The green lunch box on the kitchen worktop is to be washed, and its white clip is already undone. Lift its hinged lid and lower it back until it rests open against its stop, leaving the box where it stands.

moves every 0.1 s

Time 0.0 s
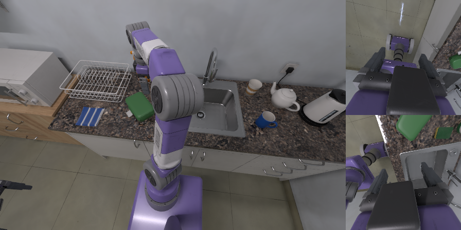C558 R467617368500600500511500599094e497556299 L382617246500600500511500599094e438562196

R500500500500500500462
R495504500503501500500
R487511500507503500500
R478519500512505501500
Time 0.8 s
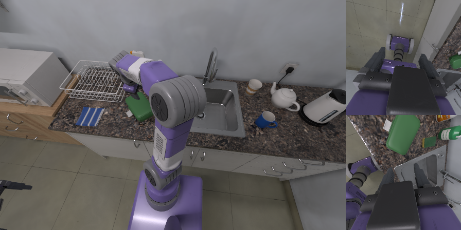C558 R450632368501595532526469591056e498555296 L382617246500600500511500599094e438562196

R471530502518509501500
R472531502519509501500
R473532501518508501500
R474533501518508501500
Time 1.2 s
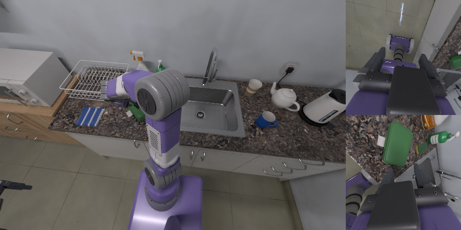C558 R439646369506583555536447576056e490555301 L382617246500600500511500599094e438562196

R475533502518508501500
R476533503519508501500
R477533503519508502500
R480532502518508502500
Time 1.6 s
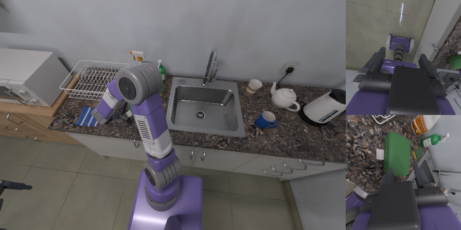C558 R429660369512566574545429555056e473564317 L382617246500600500511500599094e438562196

R483530502517507502500
R488526502514506501500
R492520501510505501500
R496511501506503500500
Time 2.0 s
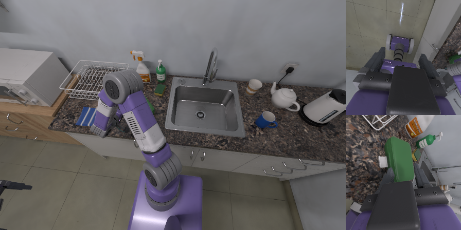C558 R424670370518552584550422537056e457577328 L382617246500600500511500599094e438562196

R498504500
R500501500
hold
hold
hold
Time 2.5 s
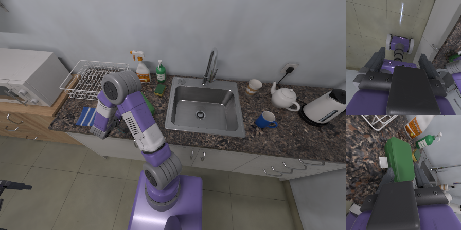C558 R424671370519551584550421536056e454579329 L382617246500600500511500599094e438562196

R499514506502500497500
R497528513505500494500
R497537518506500492500
R500537519506500492500
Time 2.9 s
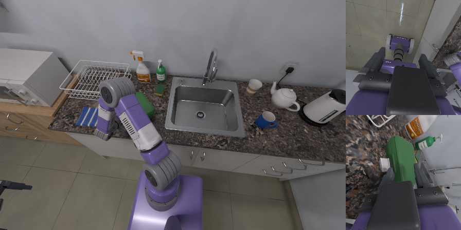C558 R423683376523543587542415531056e447590333 L382617246500600500511500599094e438562195

R505528516504500494500
R508517513503500496500
R508508509
R507502506
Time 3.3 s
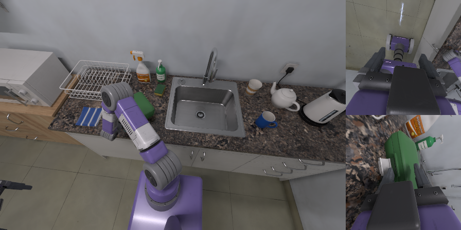C558 R426689381525538589538412527056e442599336 L382617246500600500511500599094e438562196

R504496503
R503493501e507494502
R502494501
R503496503
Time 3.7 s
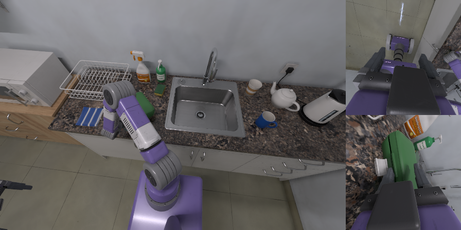C558 R427687382525538589538412528056e444598337 L382617246500600500511500599094e438562196

R504495503
R504492503
R504486503499500501500
R505480503499500502500
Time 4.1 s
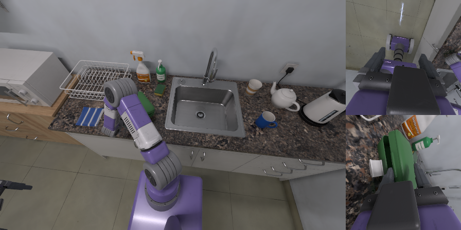C558 R429684383525539589538412528056e447594336 L382617246500600500511500599094e438562196

R508474505497500504500
R511471507495500507500
R516468511493500510500
R520468515491500512493
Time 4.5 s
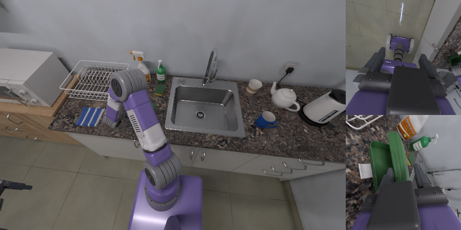C558 R433672386520547586547418534056e459580332 L382617246500600500511500599094e438562196

R524473518490500514500
R526481518489500515484
R527489519489500515500
R524494518490500514500
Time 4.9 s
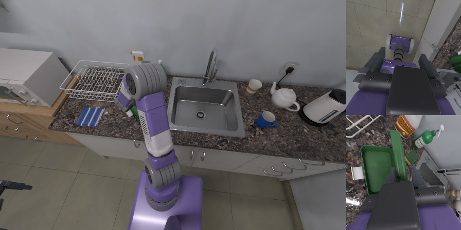C558 R445663395507565576564439546040e476567323 L382617246500600500511500599094e438562196

R515497511494500509500
R505499504
Re496499496
R500501500500500500500
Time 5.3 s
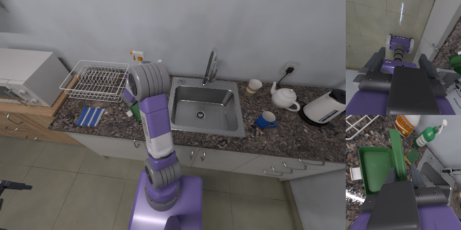C558 R448662397504568573567444549040e479564320 L382617246500600500511500599094e438561196

Re494498496
R501500500
R503500503498500503493
R514501510493501509500
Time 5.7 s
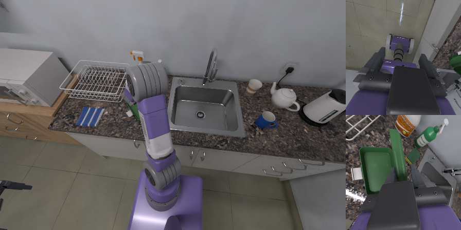C558 R449663398501570572569447550040e478564319 L382617246500600500511500599094e438562196

R522501516490500513500
R524501517489500515500
R522503514490500515500
R518504513491500514500e495503505
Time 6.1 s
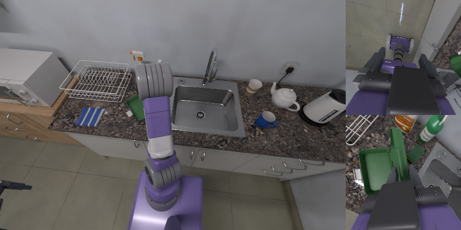C558 R459664404486578560578471556034e482563319 L382617246500600500511500599094e438562196

R515504511492499511526e487505506
R510502509494499509500e488505507
R509502506496500505500
R505501503
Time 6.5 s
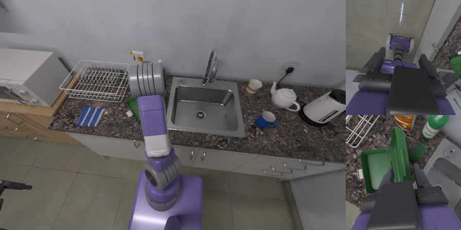C558 R462665407477581554580484558060e478566321 L382617246500600500511500599094e438562196

hold
hold
hold
hold
R503495496500500501521
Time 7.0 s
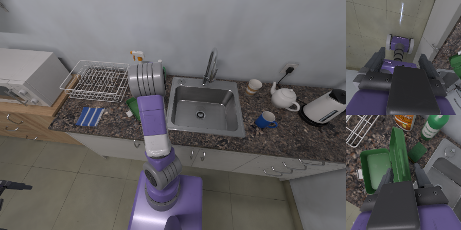C558 R463665407477581554580484558060e478566322 L382617246500600500511500599094e438562196

R504488493
R505482490
R505479488
R506478488
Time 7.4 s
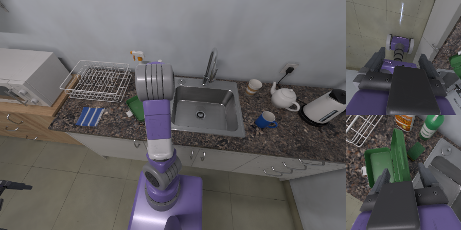C558 R465657403476581554580485558081e484562316 L382617246500600500511500599094e438562196

R504482491
R503487495
R502489497
R502488497
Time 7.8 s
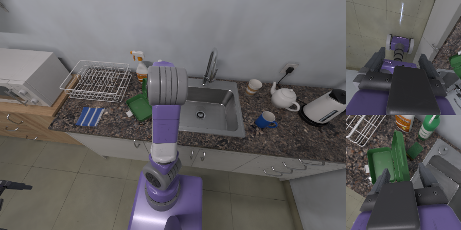C558 R466651401476581554580485558081e492559310 L382617246500600500511500599094e438562196

R502488496
R502488495
R502488495
R501488496
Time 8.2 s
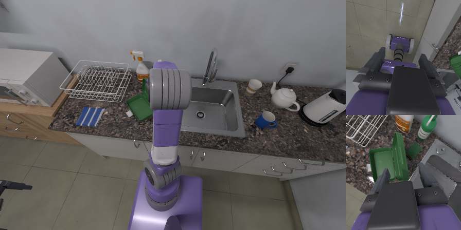C558 R467645399476581554580485558081e493557306 L382617246500600500511500599094e438562196

R501487496
R502481494
R503478493
R502485496
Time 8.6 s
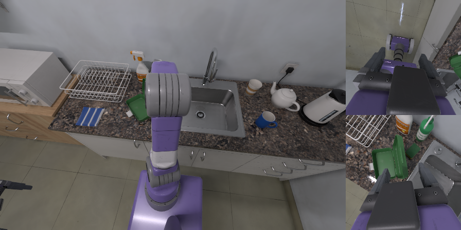C558 R468639396476581554580485558081e492555300 L382617246500600500511500599094e438562196

R500495499
hold
hold
hold
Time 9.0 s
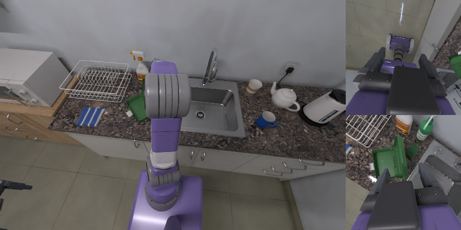C558 R468637396476581554580485558081e492555299 L382617246500600500511500599094e438562196

hold
hold
hold
hold
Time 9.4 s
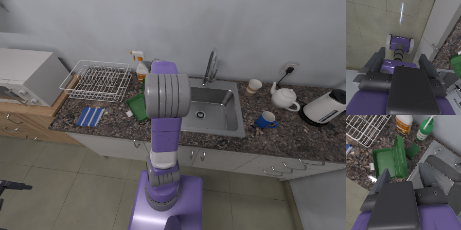C558 R468637396476581554580485558081e492555299 L382617246500600500511500599094e438562196

hold
hold
hold
hold
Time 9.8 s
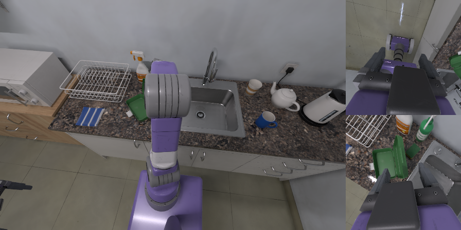C558 R468637396476581554580485558081e492555299 L382617246500600500511500599094e438562196

hold
hold
hold
hold
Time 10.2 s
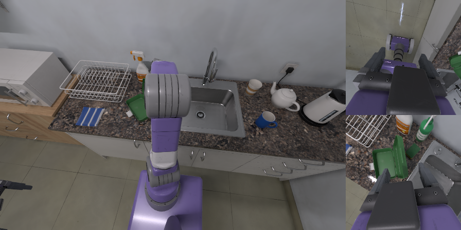C558 R468637396476581554580485558081e492555299 L382617246500600500511500599094e438562196

done
